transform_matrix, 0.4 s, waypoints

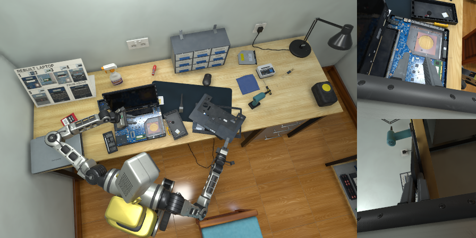R 552 -421 15, 100 -6 0, 0 0 -100, 6. L 443 197 117, 38 -60 -70, -84 -54 0, 30. Base. Camera 42 -241 1511, 34 11 -93, 33 -94 1
right matrix: -0.063 -0.004 0.998 0.552 -0.998 0.000 -0.063 -0.421 0.000 -1.000 -0.004 0.015; gripper: 0.006
left matrix: 0.381 -0.841 0.383 0.443 -0.592 -0.541 -0.597 0.197 0.710 0.001 -0.705 0.117; gripper: 0.030
base: 0.000 0.000 0.000

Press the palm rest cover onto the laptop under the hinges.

right matrix: -0.062 0.008 0.998 0.552 -0.998 0.010 -0.062 -0.421 -0.011 -1.000 0.008 0.052; gripper: 0.000
left matrix: 0.381 -0.841 0.384 0.443 -0.592 -0.541 -0.598 0.197 0.710 0.001 -0.704 0.117
